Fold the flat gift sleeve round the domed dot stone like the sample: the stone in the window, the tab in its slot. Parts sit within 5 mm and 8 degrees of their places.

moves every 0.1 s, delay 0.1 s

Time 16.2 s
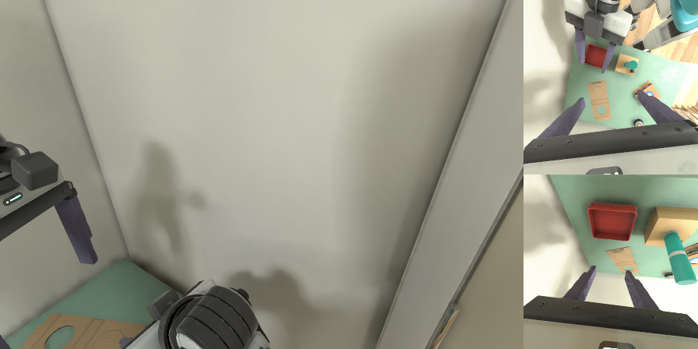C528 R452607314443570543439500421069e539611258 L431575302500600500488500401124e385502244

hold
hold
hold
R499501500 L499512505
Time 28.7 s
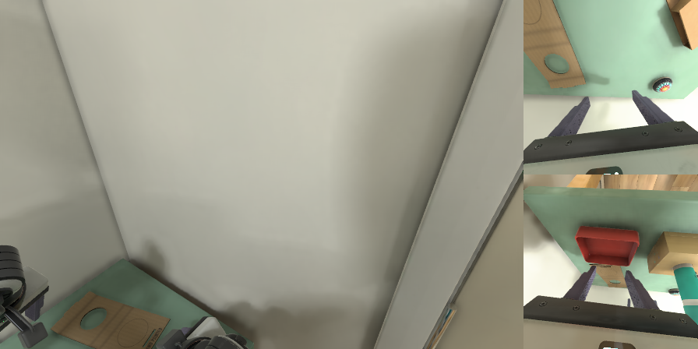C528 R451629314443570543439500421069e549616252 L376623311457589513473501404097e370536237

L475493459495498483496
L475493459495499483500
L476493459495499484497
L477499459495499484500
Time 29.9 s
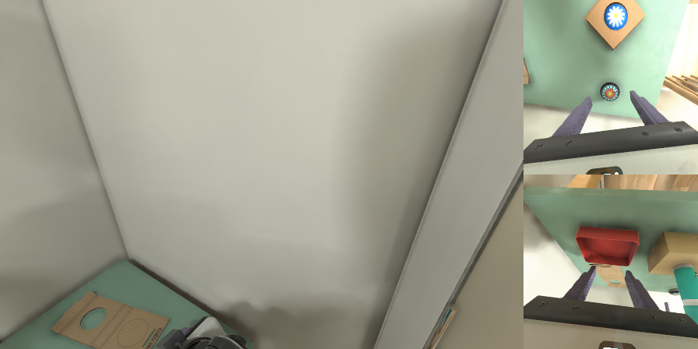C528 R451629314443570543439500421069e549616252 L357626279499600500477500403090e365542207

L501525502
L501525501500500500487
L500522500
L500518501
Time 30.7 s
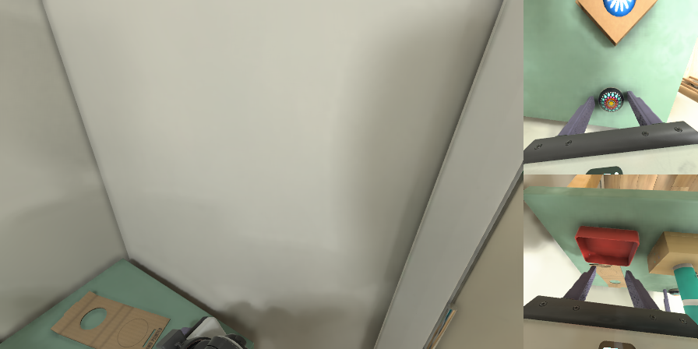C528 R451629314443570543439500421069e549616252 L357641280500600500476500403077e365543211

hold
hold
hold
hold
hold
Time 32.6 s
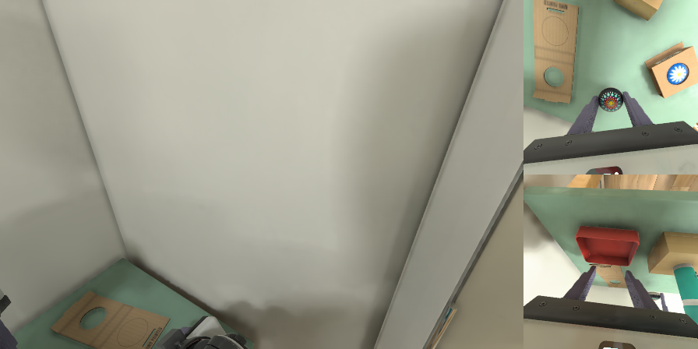C528 R451629314443570544439500421069e549615252 L393630304500600499508499400058e371538240

L541498529501489499500e518495536
L541499529501490500500
L541498529500490500500
L540499528500489500500
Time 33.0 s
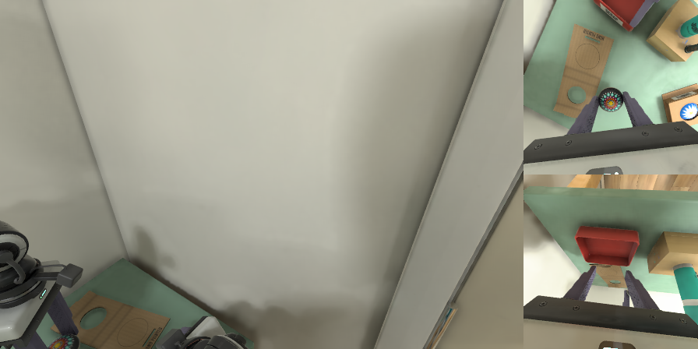C528 R451629313443570544439500421069e549615252 L411629317500600500524500403058e380537257

L540500528501489500500
L537503525501491500500
L526509518501494500500
L514514510501496500500
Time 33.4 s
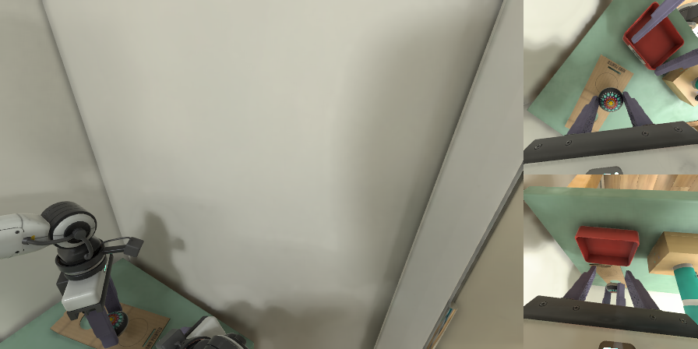C528 R451629313443570544439500421069e548615252 L428630328500600499538500408058e392539269

L505510504
hold
hold
hold
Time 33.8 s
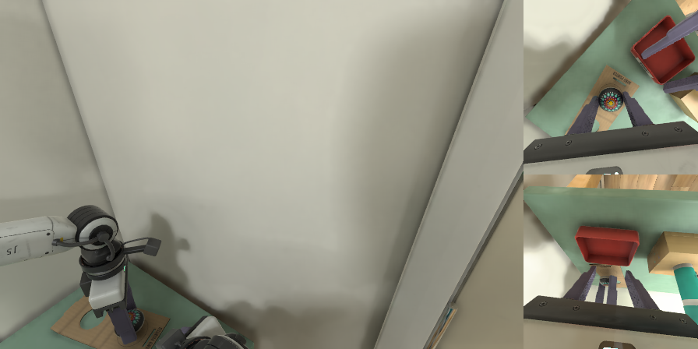C528 R451629314443570543439500421069e549615252 L430634330500600500540500409058e393540270

hold
hold
L499506501
L500513501
L500514500499501500500
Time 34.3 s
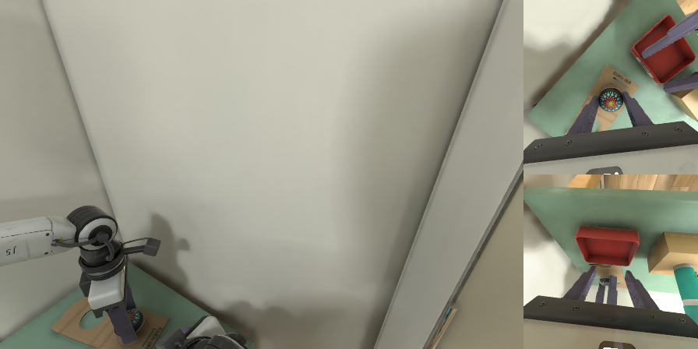C528 R451629314443570543439500421069e549616253 L430636330500600500540500409058e393542271

L500511500500501499516
L501505500500500499500
L500501500
hold
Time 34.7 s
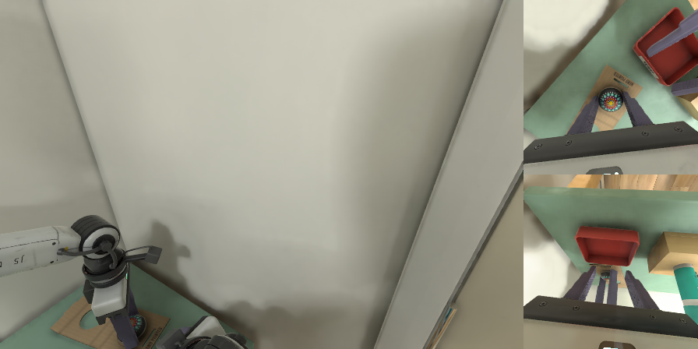C528 R451629314443570543439500421069e549615253 L430640330501600500540499408058e394544271

hold
hold
hold
hold
R490500508 L500488500e499490500
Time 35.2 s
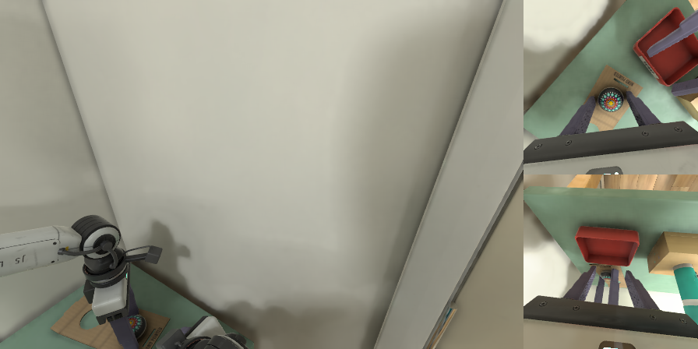C528 R451629314443570543439500421069e549615252 L430640330501600500540499408074e394544271

R479500517 L498476501501499501460
R472501524 L486473505502492502460
R469506526 L472479509503485504460
R473512522 L459487514505479506500
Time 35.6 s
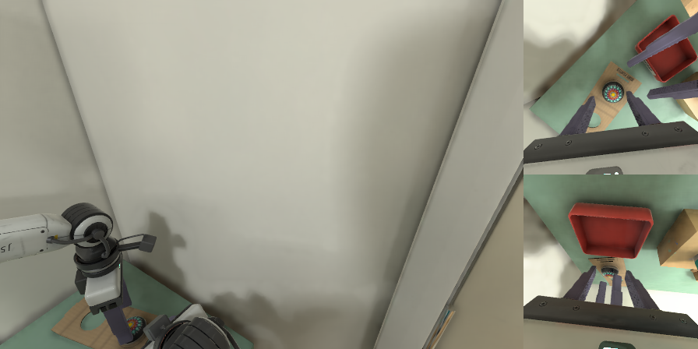C528 R440631323443570543439500421069e539611259 L424631333497600502550503414074e391538269

R481517515 L451495515506474507500
R488518509 L448499516506472508460
R493517505 L448500516507473508466
R497514503 L448500515507473508500
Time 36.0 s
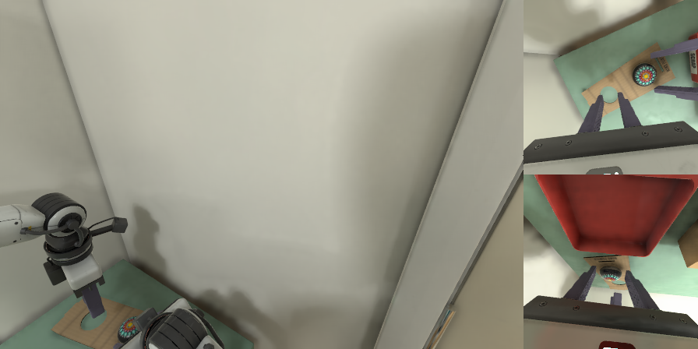C528 R433639328443570543439500421069e535608261 L402629339484598508579517441033e389538267

R499511501 L449502514506474507500
R500509500 L459513512505480506500
L472525509504486505500
L486528505
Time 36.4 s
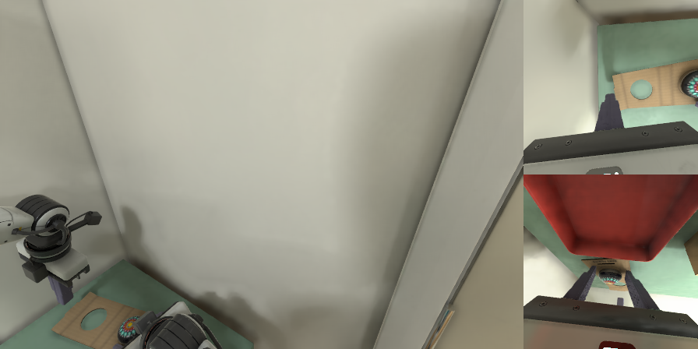C528 R432639328442568544439500421069e535609261 L384635345473596508591528470000e392543270

L497523502
L501513500
L501505500500500500500
hold
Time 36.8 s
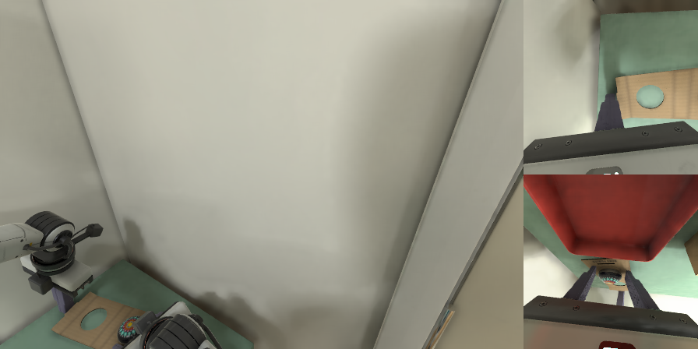C528 R432639328442568544439500421069e535609261 L383641345472596508592529472000e393547271

hold
R503511499 L505500500500500498500
R503512499 L508500499500500497500
L508499499499500496500
L508498499498500495500
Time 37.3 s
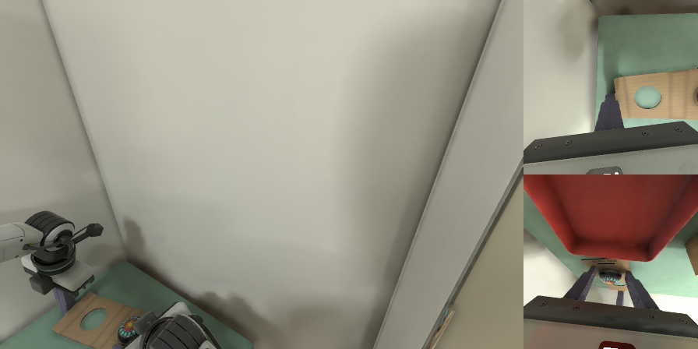C528 R432639328442568545439500420069e535609261 L385641345475596508592527472000e393547271

L508496499498501494500
L507494499498501493500
L507495498497500492500
L509498498496500491500
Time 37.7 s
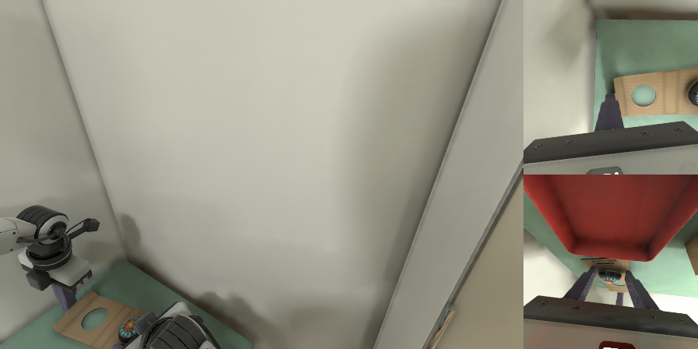C528 R432639328441568545439500420069e535609261 L386638344483598506594518471000e392546270

L514503497496501489500
L517505496497501489500
L513500497498500492500
L507493498498500495500
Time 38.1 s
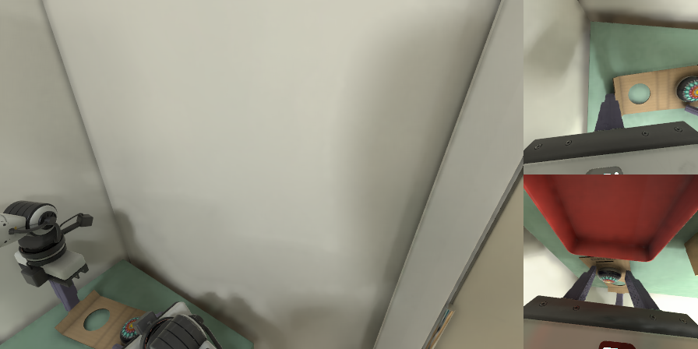C528 R432639329441568544439500420069e535609261 L390638343496600502596504471000e393548270

L504488499
L504487499
L505487499
L506485499
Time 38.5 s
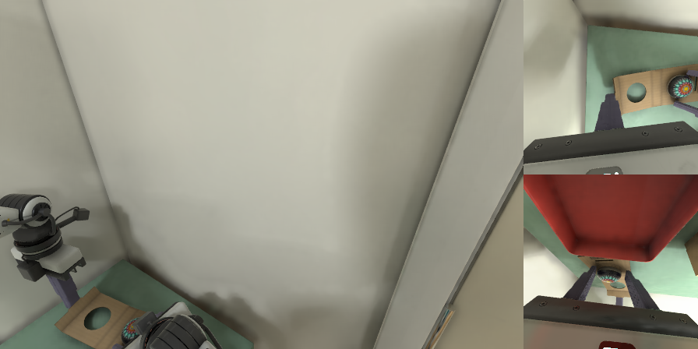C528 R432639328441568545439500420069e535609261 L391633343498600501596502471000e392545270

L509484498
Re500501500 L511483498500500500500e496485497
L513481497
R503511499 L515480496
